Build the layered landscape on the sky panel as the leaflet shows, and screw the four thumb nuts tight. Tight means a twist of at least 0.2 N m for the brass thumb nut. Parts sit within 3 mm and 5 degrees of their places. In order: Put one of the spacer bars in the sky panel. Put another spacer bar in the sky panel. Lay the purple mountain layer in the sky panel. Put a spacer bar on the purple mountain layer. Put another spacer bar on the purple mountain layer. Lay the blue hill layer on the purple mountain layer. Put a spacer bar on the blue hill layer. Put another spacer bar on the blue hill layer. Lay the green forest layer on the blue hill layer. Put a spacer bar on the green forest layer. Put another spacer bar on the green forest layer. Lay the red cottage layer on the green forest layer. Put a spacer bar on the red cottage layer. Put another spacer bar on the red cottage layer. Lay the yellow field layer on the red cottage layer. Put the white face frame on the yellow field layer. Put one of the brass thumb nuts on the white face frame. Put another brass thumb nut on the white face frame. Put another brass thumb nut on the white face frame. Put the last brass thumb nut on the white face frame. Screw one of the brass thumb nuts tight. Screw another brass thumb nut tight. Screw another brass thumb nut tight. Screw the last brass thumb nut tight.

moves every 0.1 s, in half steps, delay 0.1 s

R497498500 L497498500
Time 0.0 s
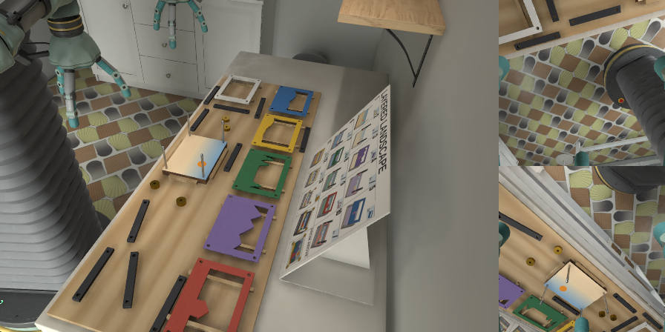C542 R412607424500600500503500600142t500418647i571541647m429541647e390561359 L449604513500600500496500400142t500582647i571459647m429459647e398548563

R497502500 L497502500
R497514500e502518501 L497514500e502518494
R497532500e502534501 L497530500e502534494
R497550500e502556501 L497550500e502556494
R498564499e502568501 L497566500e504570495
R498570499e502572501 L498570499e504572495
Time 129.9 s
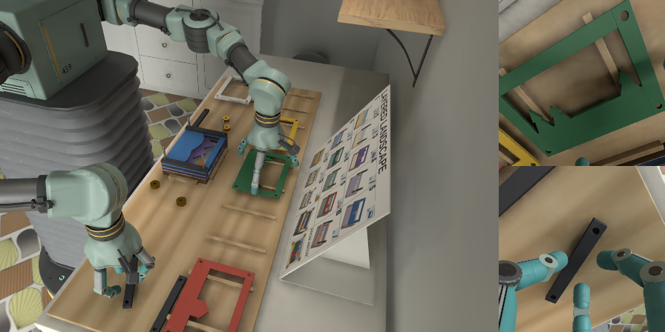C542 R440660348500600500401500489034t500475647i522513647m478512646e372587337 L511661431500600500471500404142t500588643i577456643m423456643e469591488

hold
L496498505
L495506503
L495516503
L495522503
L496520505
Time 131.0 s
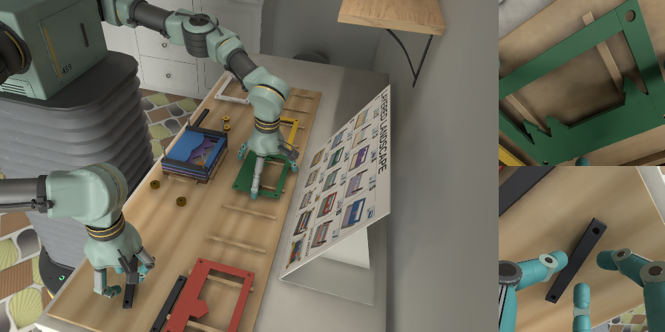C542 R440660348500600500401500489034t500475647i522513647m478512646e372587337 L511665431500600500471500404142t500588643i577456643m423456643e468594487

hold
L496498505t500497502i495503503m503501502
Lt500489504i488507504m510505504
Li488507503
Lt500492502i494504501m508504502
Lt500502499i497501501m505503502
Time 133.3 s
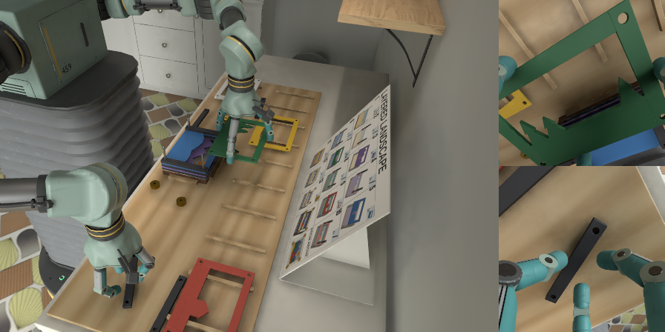C542 R440660349500600500401500489034t500475647i522513647m478512646e372587337 L489639437501600500471500404140t500580646i567464647m432464647e475574507

L347486546
L368506542i481504504
L397518532m519505504
L431526521
L462524513m519504504
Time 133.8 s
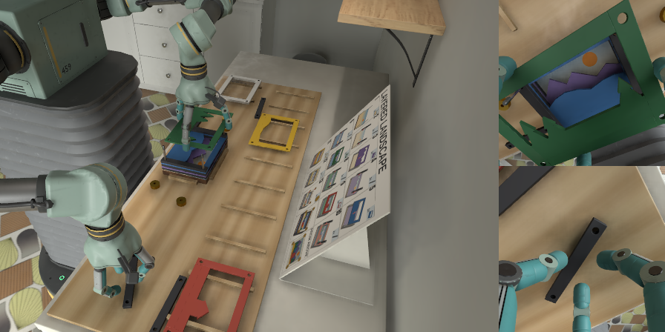C542 R440660349500600500401500489034t500475647i522513647m478512646e372587337 L466639444501600500471500404140t500579646i567463647m432464647e477574513

L482518506
L492508504
hold
hold
hold
hold
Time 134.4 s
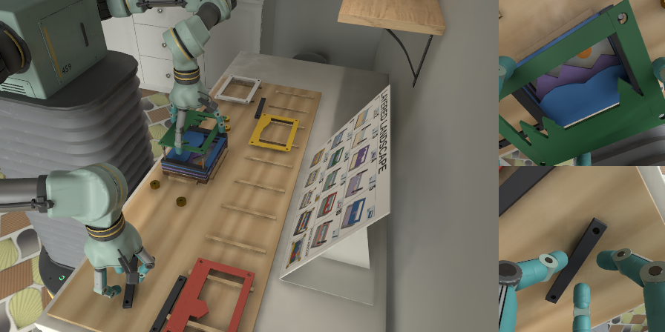C542 R440660349500600500401500489034t500475647i522513647m478512646e372587337 L464642444500600500471500404140t500579646i568463647m432463647e477576513

hold
L502498501
Lm519504504
Lt500496501
L499498502i481504504
L499498502
Li480504504
Lt500497501
hold
R497500503
R497506503 L497500500500502500500
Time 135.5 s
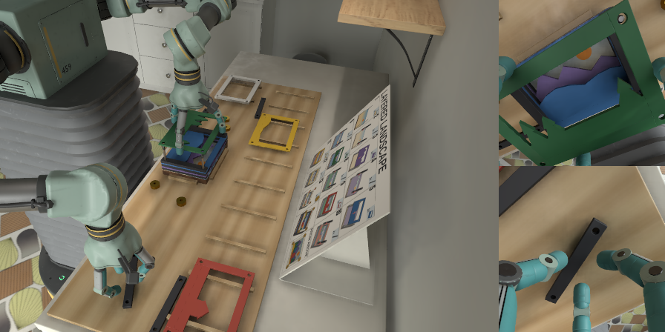C542 R440660349500600500401500489034t500475647i522513647m478512646e372587337 L464642444500600500471500404140t500579646i568463647m432463647e477576513

R497510503 L497502500i480504504
R499512502 L497506500
R499512502 L499508502
R499512502 L497510503m520504504
R499510502 L497510503
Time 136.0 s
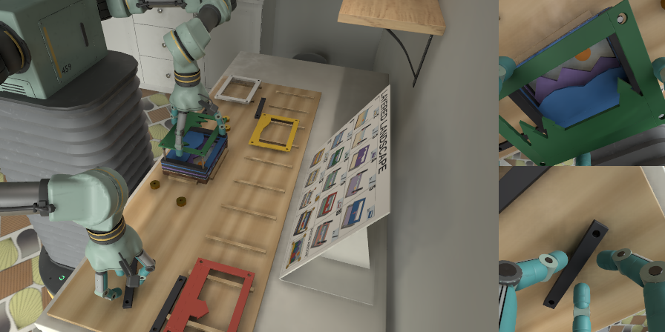C542 R440663348500600500401500489034t500475647i522513647m478512646e372588337 L464643444500600500470500405140t500579646i568463647m432463647e477577513

R499506502 L497510503
L497510503
L499510502i480503504
R497498503 L499510502
L500510503
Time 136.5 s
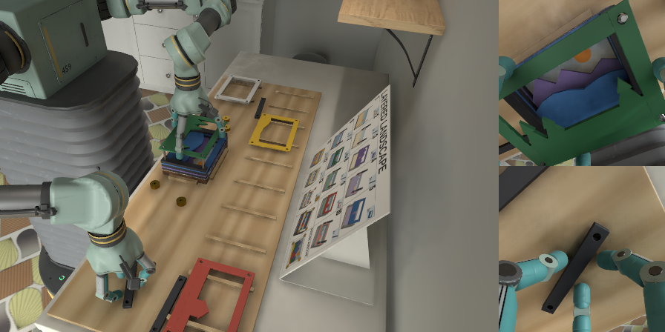C542 R440664348500600500401500489034t500475647i522513647m478512646e372588337 L464646444500600500470500405140t500579646i568463647m432463647e477578512

L499510504t500498501e501518498
hold
L497502503
hold
hold
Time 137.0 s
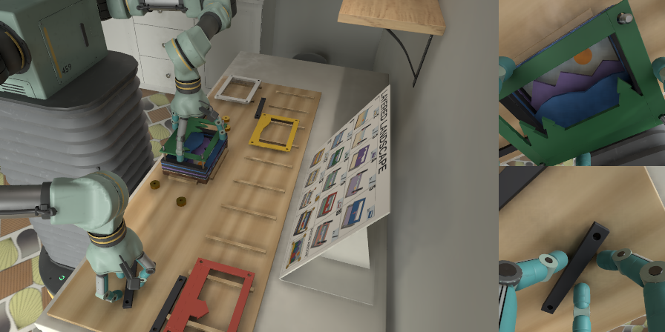C542 R440664348500600500401500489034t500475647i522513647m478512646e372589337 L464647444500600500470500405140t500579647i568463647m432463647e478580513

L499514502
L499530502
L497540503
L497538503m520503504
L497526503
hold
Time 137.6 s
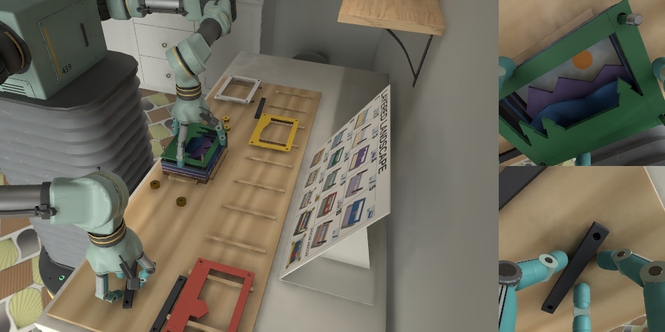C542 R440664348500600500401500489034t500475647i522513647m478512646e372589337 L464653444500600500470500405140t500579647i568463647m432463647e478585512

hold
hold
hold
Rt500505500i496498500m503498500 L499500502t500499500i486504503m514504503
R499498502t500506500m504498500 Li495501501m505501501
Rt500506500i496498500m504498500 Lt500501500i501500500m499500500
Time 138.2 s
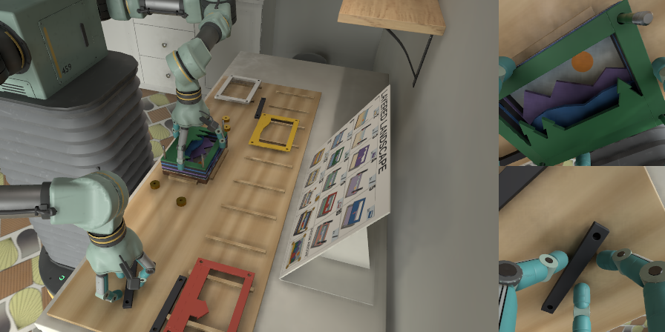C542 R440664348500600500401500489030t500478647i520512647m480511647e372589337 L464654444500600500470500404141t500580647i568463647m432462647e478585512

Rt500506500i496497500m504498500 Lt500502500i502499500m499499500
Rt500503500i496497500m504498500 Lt500504499i502498500m498498500
Rt500500499i496497500m504497500 L499496504t500504499i503498500m497498500
Ri495497500m504497500 L499484504t500505498i505496498m495496498
Ri495496499m505496499 L499468504
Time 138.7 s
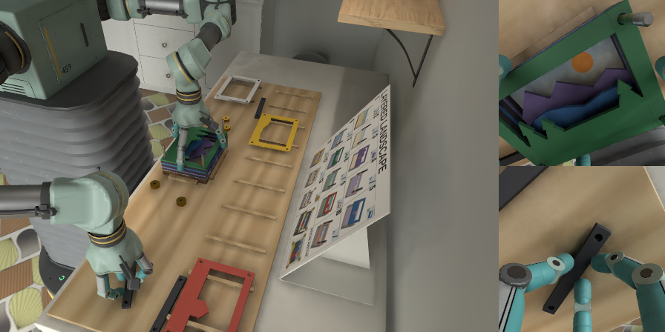C542 R440664348500600500401500489020t500481647i515509647m485510647e372589337 L464655444500600500470500405142t500584645i572460646m427460646e478585512

Ri495496499m505496499 L499440502i502497498
Ri495496500m505496500 L499418502
Ri495496500m504497500 L499416502m500499499
Ri495496499m505496499 L499428502
Rt500502500i494495499m506496499 L497454503
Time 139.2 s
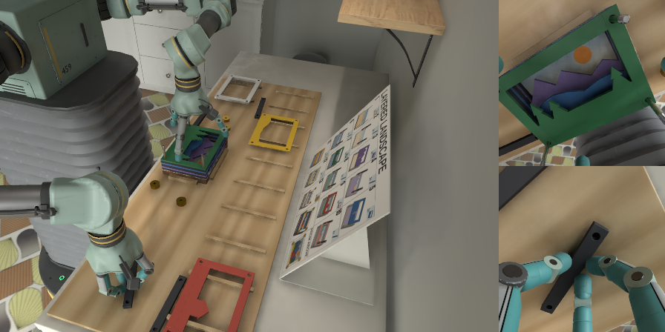C542 R440664348500600500401500489013t500479647i509507648m490507648e372589337 L464643444500600500470500405142t500587644i575457644m425457644e477576513

Rm505496499
Rt500506497i493494495m506495496
R500500503t500508497i492494494m507494495
Rt500509497i491493494m508494495 L499496502
hold
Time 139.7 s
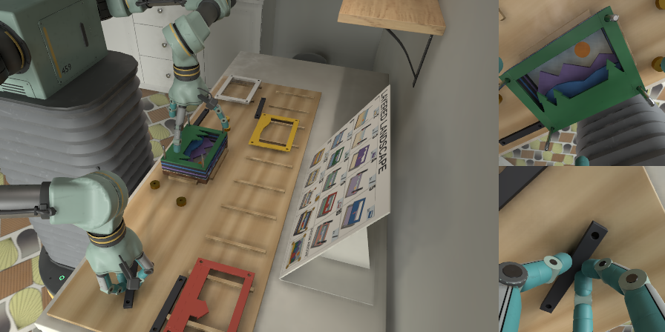C542 R440664348500600500401500489008t500480647i506505647m494505647e372589337 L464639444500600500470500405142t500587644i575457644m425457644e477574513

R499498504 L499496502t500493503i496503503m502501502
R501488506502498501500 L500492503t500486502i489506502m509505503
R503476513502494501500t500504498i491494495m508495495 L501486506500498500500i488507502m510505503
R510458539500484500500t500506498i490494494m509494495 L499478514500490500500t500494500i490505500m508505501
R518442573500470500500t500507497i489494493m510494494 L496474530500480500500i490506500m511506500
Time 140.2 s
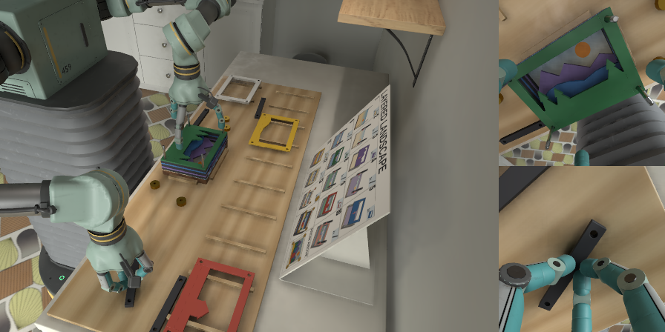C542 R441662350500600500401500487004t500484646i506503647m494503646e373588337 L464638444500600500471500404132t500573646i562464647m434462647e477573513

R529432611500454500500t500508496i488493492m511494493e558464514 L495480550500464500500t500495500i490506500m510506500
R536430637499442502500t500509496i487493492m512493492 L496490569500450500500t500493500i490506500m510506500
R542430655499434502500t500510495i486492491m513493491 L497506583500436500500t500492500i490506500m510506500
R543434663499430502500t500511495i485491490m514492491 L497520593500426500500t500492500i490506500m511506500
R543436666500428500500t500512494i484491489m515491490 L495530599500422500500t500492500i490506500m511506500e509548587
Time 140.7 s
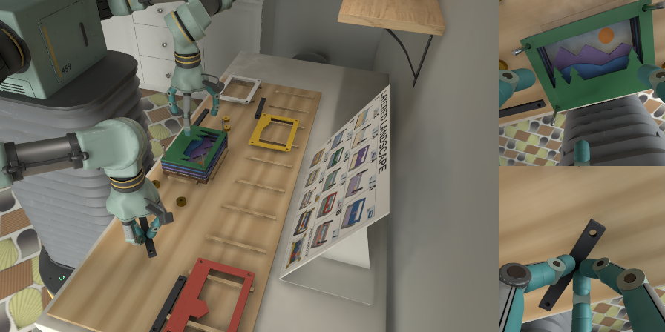C542 R448649374500600499412500452003t500483646i505503647m494503646e387580341 L464637456500600500503500400101t500564647i547473647m451472647e479574525

R543440666500428500500t500513494i483490488m516491489 L494536600500420500500t500492500i490506500m511506500
R543444666502428501500t500514493i482490487m517490488 L492540602500420500500t500491500i490506500m510506500
R543448666502428501500i481489486m518490487 L495542601500420500500t500491500i490506500m510506500
R541456659502432501500t500515492m519489486 L495544599500422500500t500491500i489506500m510506500
R539466650501436498500t500516491i479488484m520489485 L496546597500422500500t500490500i489506500m510506500
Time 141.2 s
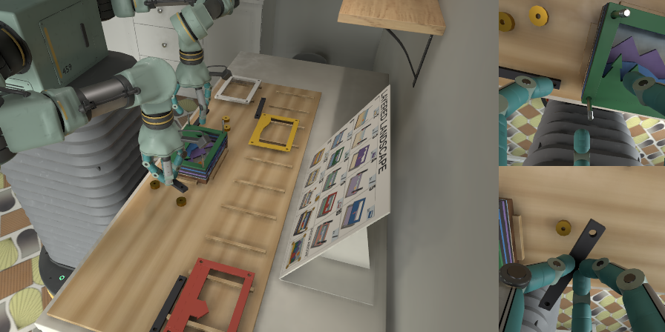C542 R457639405499600499444499417003t500483647i505503646m494503646e410573354 L463644475500600500553500415068t500550647i532482647m466480647e479584544

R532478629501446498500t500517491 L494548593500426500500t500488500i490506500m510506500
R525488605501456498500t500518491i478487483m522488484 L495546586501430498500t500488500i495503500m509505500
R516500572500468500500t500518490i477487482m522487483 L494544577501438498500t500488500i496502500m505503500
R509510543t500519489i476486480m523487481 L496540569501444498500t500488500m503502500
R504510521502490501500t500520489i475486480m524486481 L496536559500452500500t500497499i495503498m505503498
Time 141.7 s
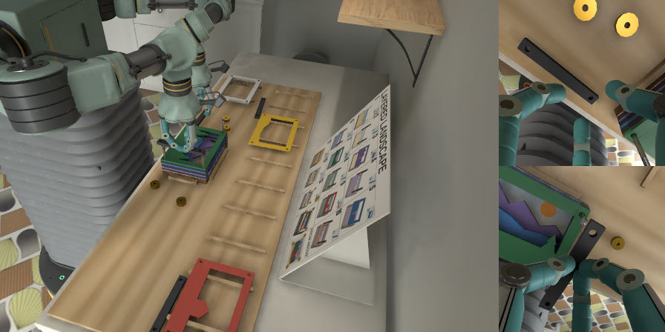C542 R462637425500600499469499405003t500484646i505503646m495503646e423570367 L463654491500600500585499447039t500531647i522487647m477487647e475593560

Rt500521488i474485478m525486479 L495532550502460501500t500490496i485508493m515509493
Rm526485478 L496526540500468500500t500498500i498501500m502501500
R497500500501500498500t500522487i473484476m527485477 L496522530500476500500t500491498i493504497m507504497
Rt500523486i472484475m527484476 L496516520500484500500t500502502i508496503m492495503
Ri471483474m528484475 L497510513500490500500t500501501
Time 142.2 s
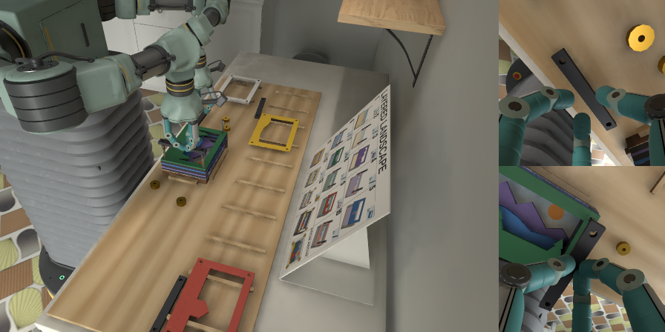C542 R462638426500600500471500404003t500484646i505503646m495503646e424571367 L462659499500600500594500467021t500523645i514492644m485492644e471598569

Rt500524485i471483473m529483474 L498506506500494500500m493496503
Rt500525485i470482472m529483473
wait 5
R497498497 L497496497
hold
hold
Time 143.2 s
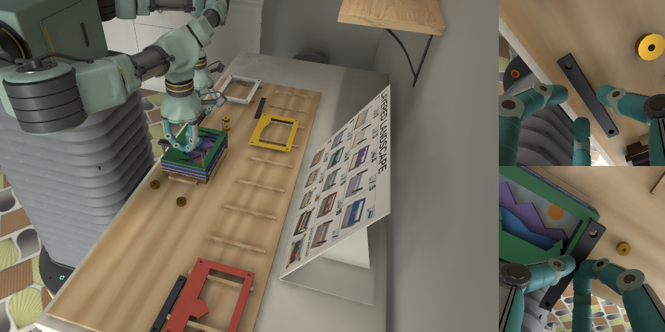C542 R462639426500600500471500404002t500484646i505503646m495503646e424571367 L462660500500600500595500469034t500525646i521488646m479488647e471599569

hold
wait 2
R498498499 L497502500
R498500499 L497508500
R498506499 L497512500
R498510499 L497514500
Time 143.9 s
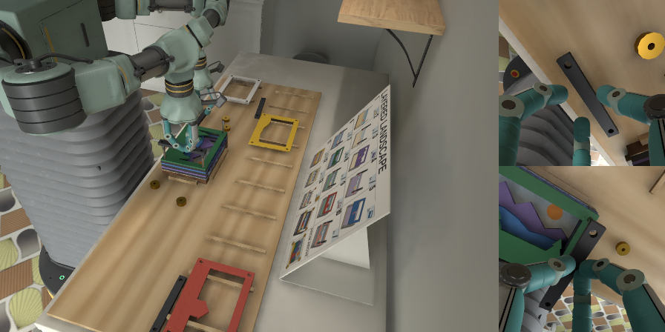C542 R462639425500600500471500404002t500484646i505503646m495503646e424572367 L462661500500600500595500469034t500525646i521488646m479488647e471600569

R497512500 L498514499
R497512500 L498514499
R497512500 L497510500
R497512500 L497506500
R497514500
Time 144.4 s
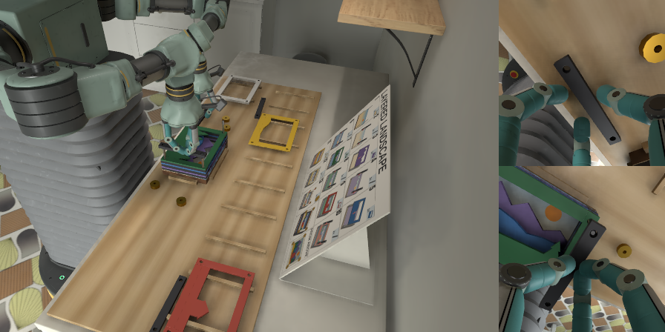C542 R462641425500600500471500404002t500484646i505503646m495503646e424573367 L462664500500600500595500469034t500525646i521488646m479488647e471601569

R497514500
R497512500
hold
hold
hold
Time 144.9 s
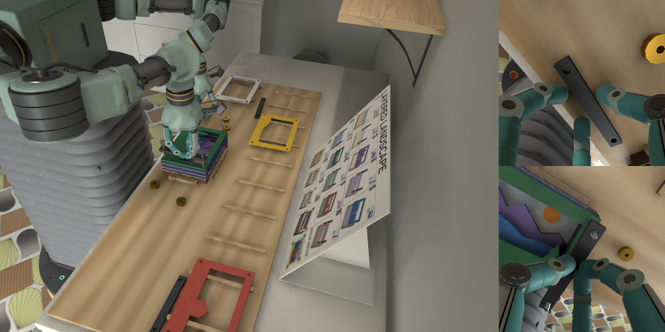C542 R462644425500600500471500404002t500484646i505503646m495503646e424575367 L462664500500600500595500469034t500525646i521488646m479488647e471602569

hold
R498512499 Lt500496500i496502500m504502500
R498524499 L500500500
R498532499 Lt500496500m504503500
R498530499 Lt500496500i496502500m504503500
R497520500 L497498500t500496500m504503500
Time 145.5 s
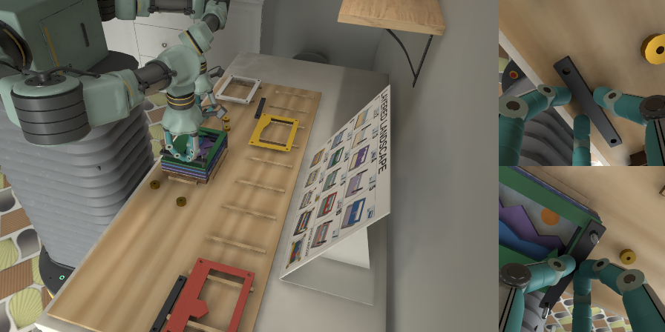C542 R462648425500600500471500404002t500484646i505503646m495503646e425578367 L462664500500600500595500469025t500521646i518490646m482490647e471602569

R497510500 Lt500496500i496502500m505503500
R497502500500498500500 Lt500501500i496503500m505503500
Li496503500m505503499
Li496503500m506504499
Li496503500
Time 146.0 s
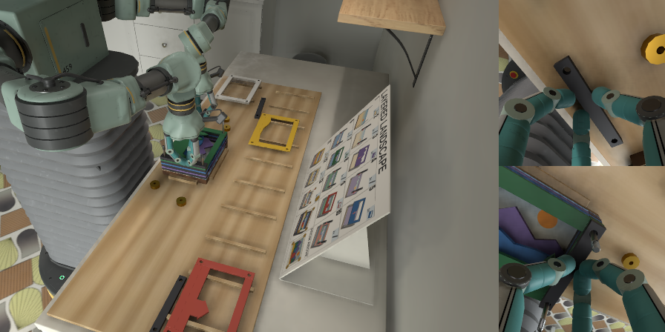C542 R462650425500600500472500404002t500484646i505503646m495503646e425578367 L462664500500600500595500469017t500521647i512492647m488492647e471602569

Rt500524486i471483473m529483474 Li495503500m505504500
R497500500t500504499i490493492m510494493 Li495504500m505504500
Rt500465506i533518507m466519507 Li495504499m505504499
Rt500435500i562536502m438536502 Lt500498499i498502498m502503498
Rt500430495i566539497m434539497 Lt500493497i492505494m508506494
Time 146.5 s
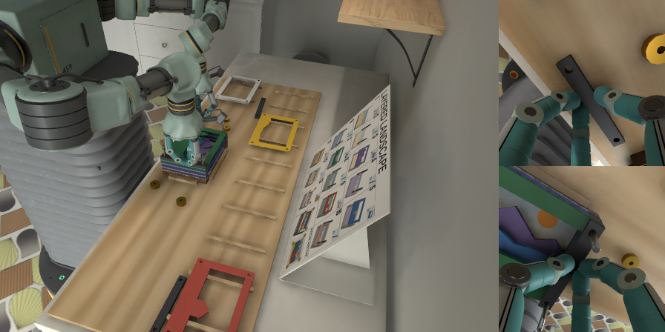C542 R462650425500600500472500404036t500466651i519510651m480511651e425579367 L462664500500600500595500469011t500522647i508495648m493495648e471602569

Rt500460490i545526489m456526489 Li493505495
R498496499t500486494 Lt500493497i493505496
R498480499m493504496
R499462494 L498498499t500495499
R504434470 L498484499i492504496m508505496
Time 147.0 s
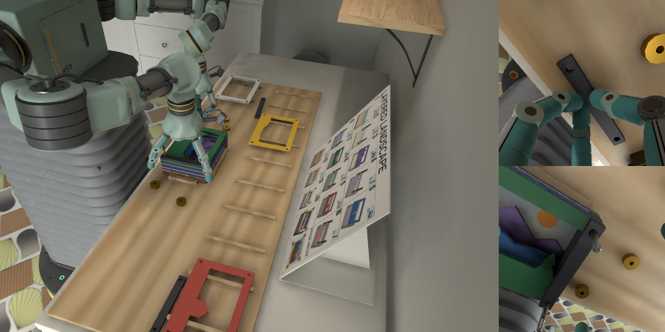C542 R462649425500600500472500404142t500411643i576544643m424544643e425577367 L462664500500600500595500469005t500517644i506496646m494497646e471602569

R510418436 L500460497500506500500t500496499i491505495m509505495
R518424391t500501500 L504420483500524500500t500495498i490505494m510506494
R525444355 L512386463501550498500t500493497i489505494m511506493
R529470331 L522372435501584498500t500492497i488506493m512506492
R532492317 L529378413503612500500t500491496i487506492m513507491
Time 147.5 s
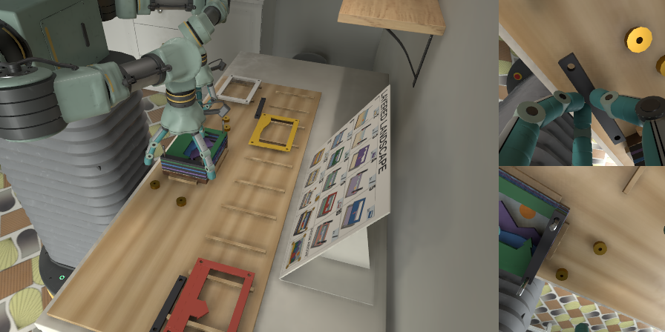C542 R465637409500600500472500404142t500412643i577544643m424544643e414570358 L463653497500600500590499456004t500518646i506498646m495498646e474591565

R532510315 L533400398502632501500i486507491m514507490
R532522315 L536422395502642501500t500490495i486507490m515508490
R532532317498502499500 L536446398500640500500t500489494i485508489m516509489
R531540322 L533466406500634500500t500488494i484508489m517509488
R529546331 L530486419498616499500t500487493i483509488m518509487
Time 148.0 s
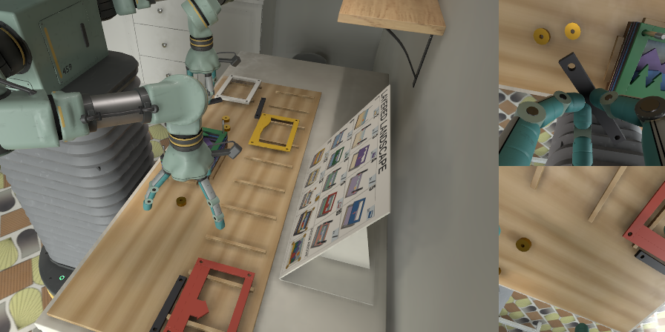C542 R472640374499600501471501404142t500412643i577544643m424544643e405573351 L470636478500600501526501403004t500518646i506498645m495498646e478575546

R526548344 L524502432498596499500t500486493i482509487m519510486
R522550368 L516514454498566499500i481510486m520511485
R518546399 L510520472500542500500t500485492i480510485m521511484
R511540432 L503518490t500484491i479511484
R507530459 Lt500483491m522512482
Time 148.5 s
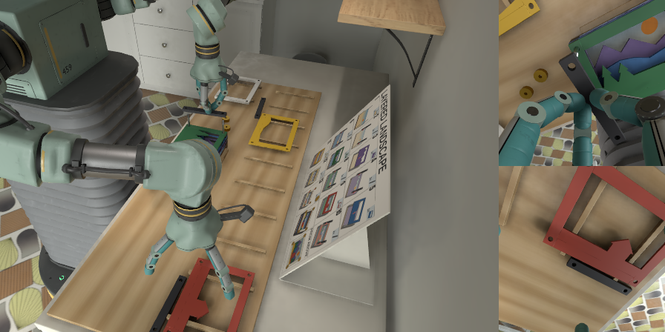C542 R477650347499600501471500404142t500412643i577544643m424544643e408580352 L474637467500600501473501404003t500518646i505498645m495498646e478573536

R502518481 L499502502497504500500t500482491i478512483m523513482
Lt500482490i477513481m524513480
Lt500481489i476513480m525514479
R499498502 Lt500480489i475514479m526514478
Lt500479488i474514478m526515477
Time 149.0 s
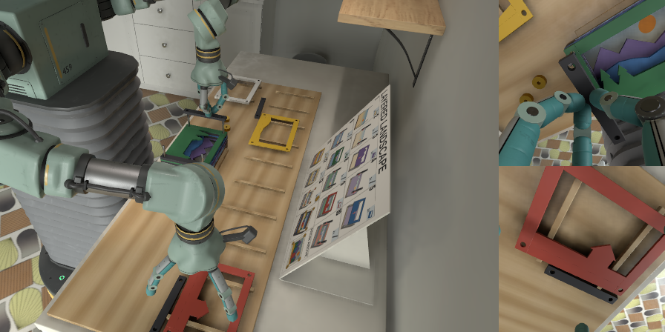C542 R478653343500600500471500404142t500412643i577544643m424544643e408581352 L474638466500600500471500404003t500517645i505498645m495498646e478574537

Lm527515476
Lt500478487i473515476m528516475
Lt500477487i472515475m529516474
R498496506 L499498504t500477486i471516474m529516473
hold
L501498506
L499498504
hold
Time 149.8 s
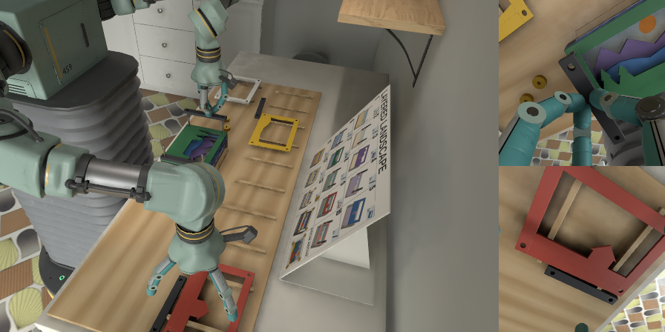C542 R478653343500600500471500404142t500412643i577544643m424544643e409581352 L475638466500600500471500404003t500517645i505498645m495498646e478574537

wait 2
L499500504
L499502504
L499506504
L499508504
L497510503
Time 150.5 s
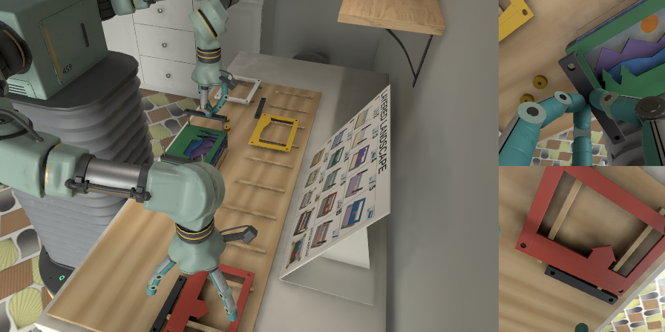C542 R478653343500600500471500404142t500412643i577544643m424544643e409581352 L475639467500600500471500404003t500517645i505498645m495498646e479574537

L497510503
L497512503
L497512503
L497512503
L499512502
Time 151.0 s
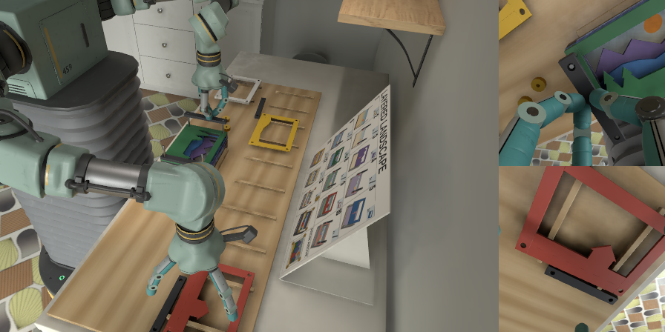C542 R478653343500600500471500404142t500412643i577544643m424544643e409581352 L475642467500600500471500404003t500517645i505498645m495498646e479576537

L499512502
L499510502
hold
hold
L497500503
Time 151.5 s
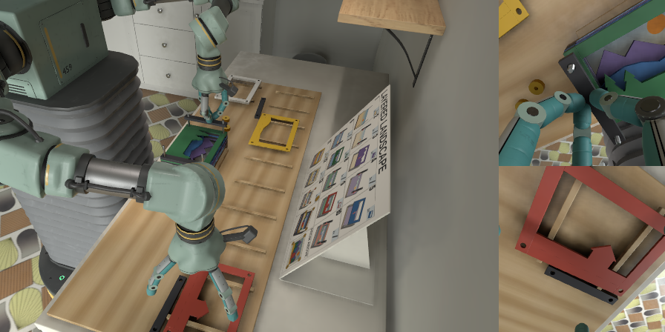C542 R478653343500600500471500404142t500412643i577544643m424544643e409581352 L475644467500600500471500404003t500517645i505498645m495498646e479577537

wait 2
L500512503
L500526503
L500534503
L499532502
hold
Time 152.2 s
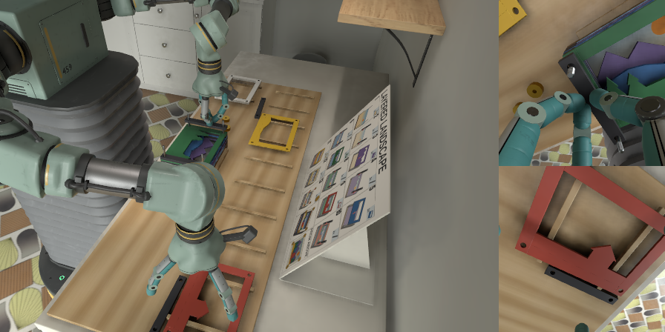C542 R478653343500600500471500404142t500412643i577544643m424544643e409581352 L475648467500600500471500404003t500517645i505498645m495498646e479580537

L497510503
hold
hold
hold
R510504513 Lt500477487i472516475m529516474
R524516522 L499500502t500484491i481510484m519511483
